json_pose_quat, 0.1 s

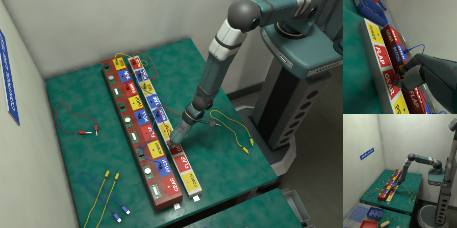R 632 157 57, 24 -14 -96, 85 50 14, 0, tips 12 37 124, 17 58 126, 7 45 63. Base. Camera 879 729 1226, -21 -51 -83, -92 38 0
{"arm": {"position": [0.632, 0.157, 0.057], "rotation": [0.141, 0.499, 0.855, 0.000], "gripper": 0.000, "thumb": [0.012, 0.037, 0.124], "index": [0.017, 0.058, 0.126], "middle": [0.007, 0.045, 0.063]}, "base": [0.000, 0.000, 0.000]}

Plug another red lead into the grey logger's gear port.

{"arm": {"position": [0.631, 0.158, 0.050], "rotation": [0.138, 0.500, 0.855, -0.004], "thumb": [0.018, 0.061, 0.113], "index": [0.021, 0.030, 0.113]}}
